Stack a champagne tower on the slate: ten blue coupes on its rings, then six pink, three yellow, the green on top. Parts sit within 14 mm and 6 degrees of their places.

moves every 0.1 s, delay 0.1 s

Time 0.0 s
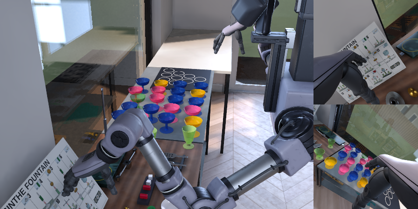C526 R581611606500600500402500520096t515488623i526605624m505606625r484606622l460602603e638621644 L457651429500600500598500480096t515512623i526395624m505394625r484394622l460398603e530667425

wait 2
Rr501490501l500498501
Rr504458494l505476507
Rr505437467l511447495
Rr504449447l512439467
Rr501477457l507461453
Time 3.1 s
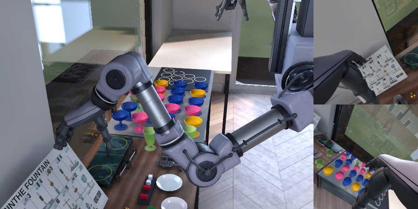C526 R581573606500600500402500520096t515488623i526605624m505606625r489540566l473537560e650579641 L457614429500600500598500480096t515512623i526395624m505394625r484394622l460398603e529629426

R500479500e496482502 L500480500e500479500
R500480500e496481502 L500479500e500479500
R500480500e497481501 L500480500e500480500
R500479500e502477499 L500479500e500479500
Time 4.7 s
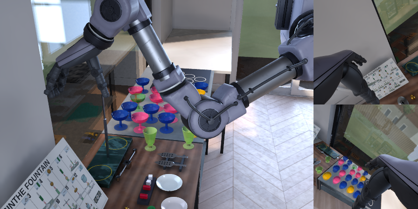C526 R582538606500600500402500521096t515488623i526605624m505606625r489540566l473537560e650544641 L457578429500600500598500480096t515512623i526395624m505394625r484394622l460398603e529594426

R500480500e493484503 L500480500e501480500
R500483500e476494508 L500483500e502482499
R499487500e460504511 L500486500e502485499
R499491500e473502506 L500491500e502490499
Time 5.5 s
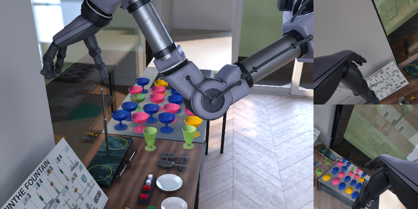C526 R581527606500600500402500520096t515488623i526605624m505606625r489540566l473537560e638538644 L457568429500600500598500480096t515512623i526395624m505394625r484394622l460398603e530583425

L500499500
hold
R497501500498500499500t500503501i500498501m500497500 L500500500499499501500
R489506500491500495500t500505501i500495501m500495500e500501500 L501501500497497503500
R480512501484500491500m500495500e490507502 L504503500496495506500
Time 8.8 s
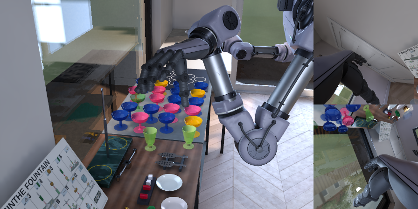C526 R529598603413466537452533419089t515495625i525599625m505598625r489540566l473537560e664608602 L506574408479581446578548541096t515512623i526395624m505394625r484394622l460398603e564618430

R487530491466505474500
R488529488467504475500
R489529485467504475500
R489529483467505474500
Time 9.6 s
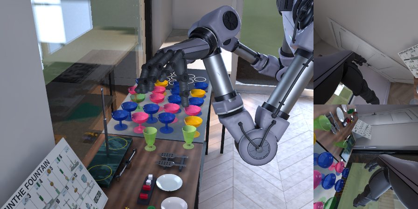C526 R519626591434567533446487417089t515495625i525599625m505598625r489540566l473537560e638625584 L506574408479581446578548541096t515512623i526395624m505394625r484394622l460398603e564618430

R481538481475508468500
R482541482479507470500
R485544482484506473500
R489545484489504476500
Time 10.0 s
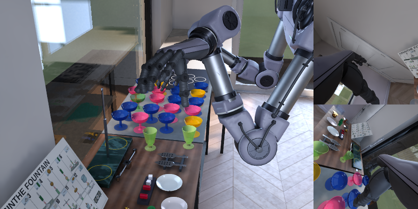C526 R513643582472596509431487428089t515495625i525599625m505598625r489540566l473537560e615628575 L506573408479581446578548541096t515512623i526395624m505394625r484394622l460398603e564618430

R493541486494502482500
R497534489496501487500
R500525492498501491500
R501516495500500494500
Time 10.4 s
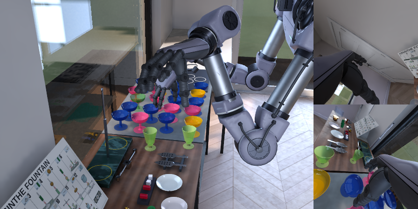C526 R512659576497600500427498431089t515495625i525599625m505598625r489540566l473537560e603627568 L506574408479581446578548541096t515512623i526395624m505394625r484394622l460398603e564618430

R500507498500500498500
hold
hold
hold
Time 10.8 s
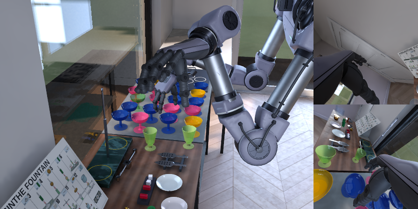C526 R512662575500600500427500431089t515495625i525599625m505598625r489540566l473537560e602626567 L506574408479581446578548541096t515512623i526395624m505394625r484394622l460398603e564618430

hold
R510504496501497500500
R518508492501495500500
R521510491500494500500
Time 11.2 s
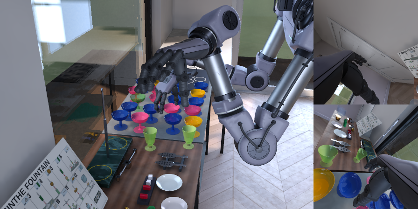C526 R514663574500600501429500429089t515495625i525599625m505598625r489540566l473537560e603627566 L506573408479581446578548541096t515512623i526395624m505394625r484394622l460398603e564618430

R517507493500495500500
R510504496500497500500
hold
hold
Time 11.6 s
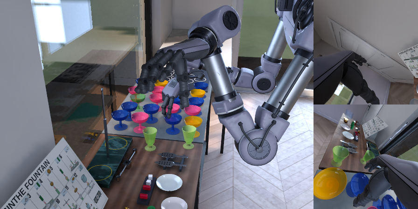C526 R520666572500600501433500426089t515495625i525599625m505598625r489540566l473537560e609628564 L506574408479581446578548541096t515512623i526395624m505394625r484394622l460398603e564618430

hold
R498505501
R497511502
R497517501
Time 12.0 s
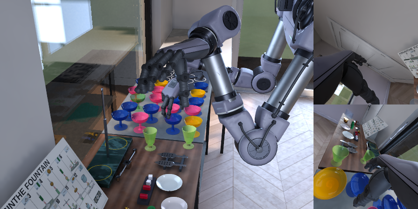C526 R520667572500600501433500426089t515495625i525599625m505598625r489540566l473537560e608628565 L506574408479581446578548541096t515512623i526395624m505394625r484394622l460398603e564618430

R499519500t500501500i500498500m500498500
R500518500t500504500i500495500m500495500
R500516500m500495500
R500510500t500504500i500496500m500495500
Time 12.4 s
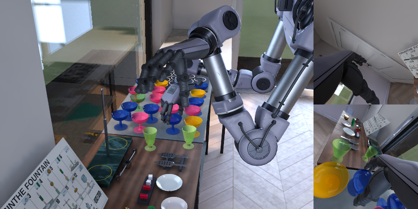C526 R519674572500600500433500426083t515498625i525595626m505595625r489540566l473537560e608628565 L506574408479581446578548541096t515512623i526395624m505394625r484394622l460398603e564618430

Rt500504500i500496500m500495500
Rt500504500i500496500m500495500
Rt500503500i500496500m500495500
Rt500503500i500496500m500495500
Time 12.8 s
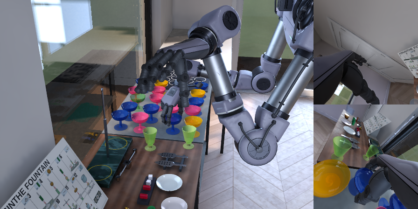C526 R519676572500600501433500426072t515502625i524590626m505589625r489540566l473537560e608628565 L506574408479581446578548541096t515512623i526395624m505394625r484394622l460398603e564618430

Rt500503500i500495500m500495500
Rt500499500i500495500m500501500
Ri500495500m500501500
Rt500501500i500501500m500499500
R500498500t500508500i500499500m500496500r500500499l500500499
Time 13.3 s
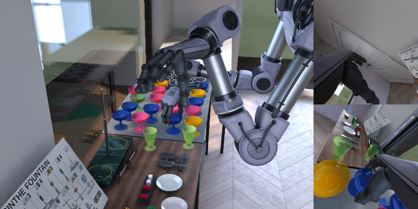C526 R519676572500600501433500426069t515502625i524585625m505587625r489540566l473537560e608628565 L506574408479581446578548541096t515512623i526395624m505394625r484394622l460398603e564618430

R500489500t500514500i500496500m500493499r500500497l500500497
R500478500t500515500i499493500m500492499
R500467500r500500497l500500497
R500459500t501514500i499491500m500490499r500500497l500500498
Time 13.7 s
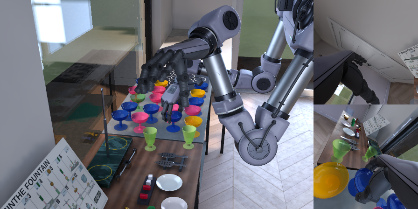C526 R519672572500600501433500426065t515506624i524585625m505586625r489540564l473537557e608628565 L506574408479581446578548541096t515512623i526395624m505394625r484394622l460398603e564618430

R499455501l500500498
R499458501r500500497l500500498
R500473500
Rr500501497l500501498
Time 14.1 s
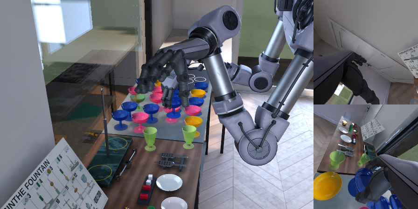C526 R519654572499600501433500426064t515506624i524584626m505585625r489540561l473537555e606628566 L506574408479581446578548541096t515512623i526395624m505394625r484394622l460398603e564618430

hold
hold
Rr500501498l500501498
B501495500
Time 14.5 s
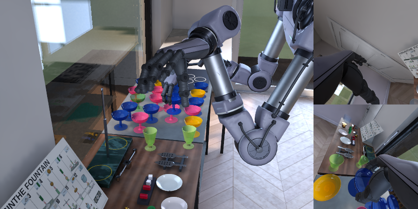C526 R519652572500600501433500426064t515506625i524584626m505585625r488541558l473538553e605627566 L506574408479581446578548541096t515512623i526395624m505394625r484394622l460398603e564618430

B503485500
Rr500502499l500501499 L500500501 B505473500
B506462500
B508453500
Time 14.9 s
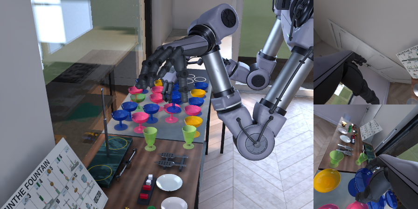C526 R519652579500600501433500426064t515506625i524584626m505585625r488543556l472539551e605627571 L506573416479581446578548541096t515512623i526395624m505394625r484394622l460398603e564618435

B510446500
B511440500
B512435500
B512431500
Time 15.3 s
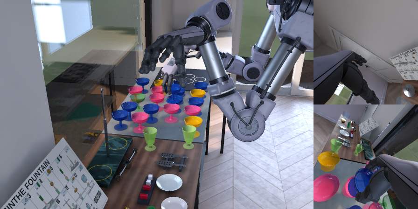C526 R520652602500600500433500426064t515506625i524584626m505585625r488543555l472540551e606627593 L506573439479581446578548541096t515512623i526395624m505394625r484394622l460398603e564618457

B512431500
B512431500
B512434500
B511439500
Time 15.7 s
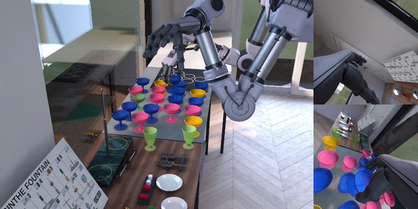C526 R521652632500600501433500426064t515506625i524584626m505585625r488543555l472540551e607627622 L507573468479581446578548541096t515512623i526395624m505394625r484394622l460398603e565618486

B509447500
B508454500
B507463500
B505474500
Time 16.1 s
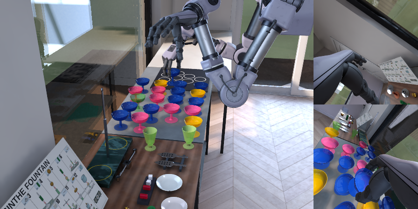C526 R522652655500600501433500426064t515506625i524584626m505585625r488543555l472540551e607627646 L508574491479581446578548541096t515512623i526395624m505394625r484394622l460398603e566618510

B503485500
hold
hold
hold
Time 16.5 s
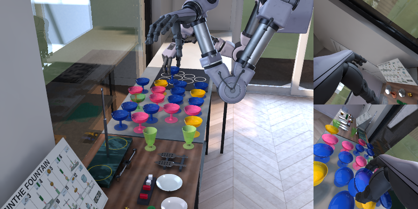C526 R522652660500600501433500426064t515506625i524584626m505585625r488543555l472540551e607627654 L508573496479581446578548541096t515512623i526395624m505394625r484394622l460398603e566618518

hold
hold
hold
R500501514500506500500
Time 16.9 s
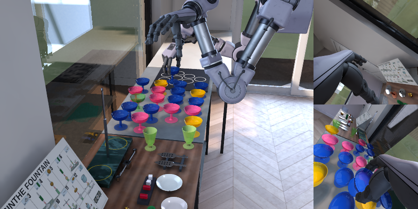C526 R522652659500600501433500426064t515506625i524584626m505585625r488543555l472540551e607627653 L508573496479581446578548541096t515512623i526395624m505394625r484394622l460398603e566618517

R499502529500513500500
R500503543500517500500
R499504548500519500500
R499504552500519500500t502514500
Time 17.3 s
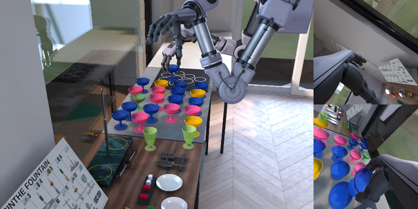C526 R522653675500600500419501442064t515506625i524584626m505585625r488543555l472540551e613626667 L508573496479581446578548541096t515512623i526395624m505394625r484394622l460398603e566618517

R499505553500519500500
R499506553501519501500
R499507554501520501500
R499508553500520500500
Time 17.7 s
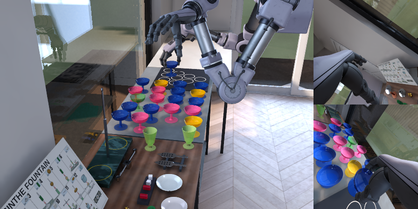C526 R521655694500600500407500463064t516506625i524584626m505585626r488543555l472540551e617623680 L508573496479581446578548541096t515512623i526395624m505394625r484394622l460398603e566618517

R499509554500520500500
R499510553501519500500
R499510552501519500500
R499510553501519500500
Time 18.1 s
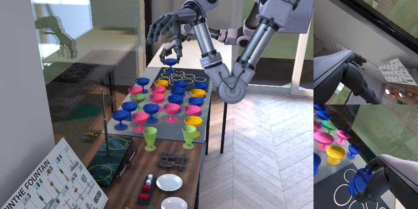C526 R521659717501600500400501491064t516506625i524584626m505585626r488543555l472540551e620618690 L508573496479581446578548541096t515512623i526395624m505394625r484394622l460398603e566618517

R499510553501519501500
R499511553501519501500
R499511553501520500500t500515499
R498510551501520500500
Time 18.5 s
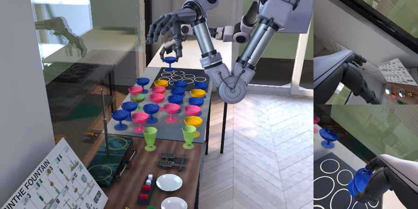C526 R521663739500600500402500518064t516506625i524584626m505585626r488543555l472540551e617613696 L508573496479581446578548541096t515512623i526395624m505394625r484394622l460398603e566618517

R498510550501519500500
R499511545501515500500
R499511540501512499500
R499514527
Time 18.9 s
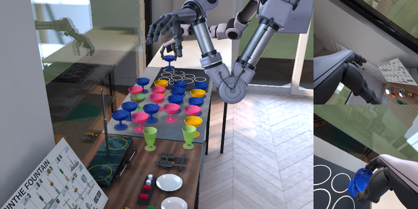C526 R521668761500600499410500543063t516507624i524584626m505585626r488543555l472540551e604607700 L508573496479581446578548541096t515512623i526395624m505394625r484394622l460398603e566618517

R499518517501502500500t500510500i500494500m500493499
R499517507t500503500i500498500m500498500
R499513501t500499500i500501500m500501500
hold
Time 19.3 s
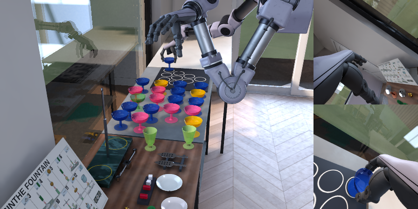C526 R521674766500600500411500545065t516505624i524584626m505585626r488543555l472540551e597604700 L508573496479581446578548541096t515512623i526395624m505394625r484394622l460398603e566618517

Ri500501500m500501500
R500500500t501500500i500501500m500501500
Rt500498500i500503500m500503500
Rt500494500i501508500m500507500r500499503l500499502
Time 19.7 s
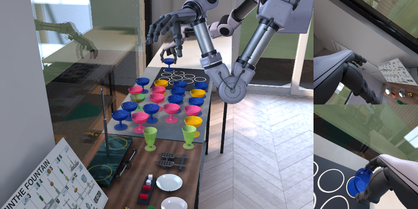C526 R520675765500600500411500545068t516504624i524586626m505587626r488543555l472540551e596604699 L508573496479581446578548541096t515512623i526395624m505394625r484394622l460398603e566618517

Rt499492500i501509500m500509500r500499505l501498505
Rt499495501m500506500r500499505l501498506
Rr500499505l500499505
Rr500499505l500500504
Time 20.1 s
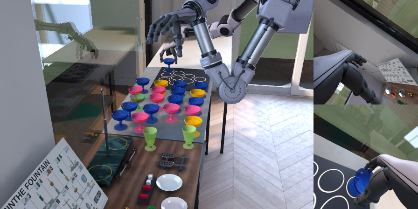C526 R520675765500600500411500545084t515497624i525595626m505596626r488542560l473538556e596604699 L508573496479581446578548541096t515512623i526395624m505394625r484394622l460398603e566618517

Rt500501500r500499504
Rr500499503
Rr500499502l500500501
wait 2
R500494500
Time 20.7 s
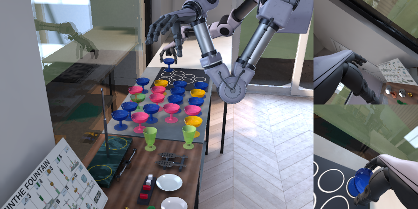C526 R520675765500600500411500545083t515498625i525596626m505596626r489540566l473538559e596604699 L508573496479581446578548541096t515512623i526395624m505394625r484394622l460398603e566618517

R500487500
R501478499
R502473495t500498500i500502500m500502500
R508479481500495500500t500497500i500503500m500503500
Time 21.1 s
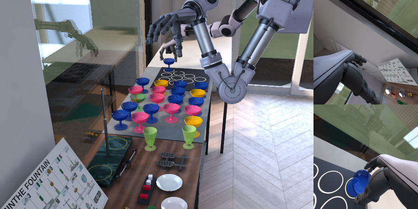C526 R520670765500600500411500545083t515498625i525596626m505596626r489540566l473538559e600605700 L508573496479581446578548541096t515512623i526395624m505394625r484394622l460398603e566618517

R515490464499489500500
R521499451499485500500
R522501447499484500500
R522501447499484500500
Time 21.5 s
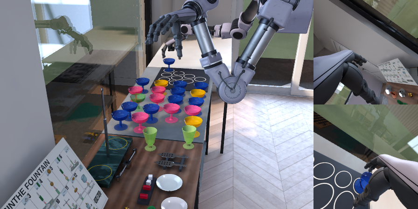C526 R525664753500600501406500534089t515495625i525599626m505598626r489540566l473538559e616610701 L508573496479581446578548541096t515512623i526395624m505394625r484394622l460398603e566618517

R521502447499485500500
R521501448499485500500
R521502447499484500500
R522502447499484500500
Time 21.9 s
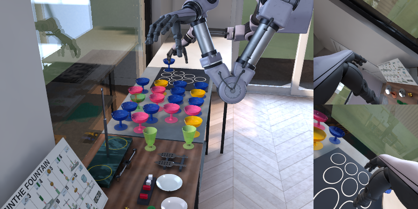C526 R534664731500600501401500513089t515495625i525599626m505598626r489540566l473538559e634612699 L508573496479581446578548541096t515512623i526395624m505394625r484394622l460398603e566618517

R521502448499485500500
R521502449499485500500
R521502447499484500500
R521502447499484500500
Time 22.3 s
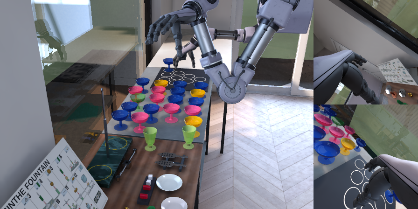C526 R543665709500600501400500491089t515495625i525599626m505598626r489540566l473538559e646613694 L508573496479581446578548541096t515512623i526395624m505394625r484394622l460398603e566618517

R521502447499484499500
R521502448499484499500
R521502448499484500500
R520502450499485500500
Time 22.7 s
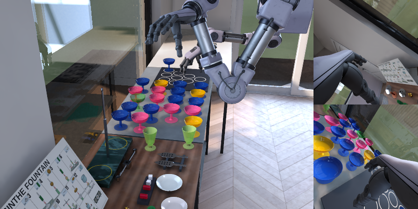C526 R552665687500600501405500469089t515495625i525599626m505599626r489540566l473538559e654618683 L508573496479581446578548541096t515512623i526395624m505394625r484394622l460398603e566618517

R519501452499485500500
R514501462499487500500
R511501473500490500500
R506501485500494499500
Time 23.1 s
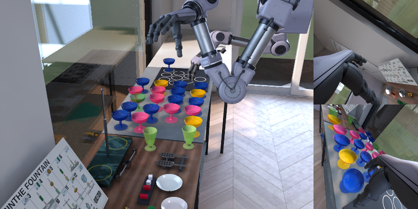C526 R559665668499600500413500450089t515495625i525599626m505599626r489540566l473538559e658622666 L508573496479581446578548541096t515512623i526395624m505394625r484394622l460398603e566618517

hold
hold
hold
R500514500
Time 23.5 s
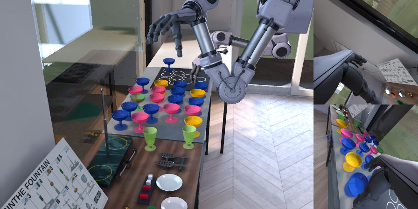C526 R561666664500600500416500445089t515495625i525599626m505599626r489540566l473538559e657624661 L508573496479581446578548541096t515512623i526395624m505394625r484394622l460398603e566618517

R500526500t500501500i500499500m500499500
R501526499t500504500i500496500m500496500
R500518500i500496500
R500510500t500504500i500496500m500496500
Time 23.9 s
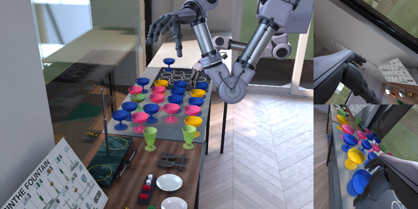C526 R561673664500600500416500445086t515496625i525597626m505597626r489540566l473538559e657624659 L508573496479581446578548541096t515512623i526395624m505394625r484394622l460398603e566618517

Rt500504500i500496500m500496500
Ri500496500m500496500
Rt500503500i500496500m500495500
Rt500503500i500496500m500495500
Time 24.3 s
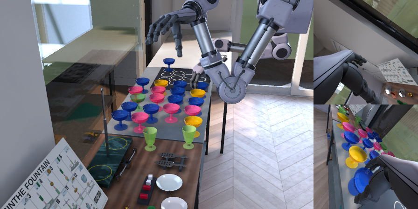C526 R561676664500600500416500445075t515501625i525592626m505592626r489540566l473538559e657624658 L508573496479581446578548541096t515512623i526395624m505394625r484394622l460398603e566618517

Rt500503500i500496500m500495500
Rt500503500i500496500m500495500
Rt500498500i500496500m500500499
Rt500502500i500499500m500499499
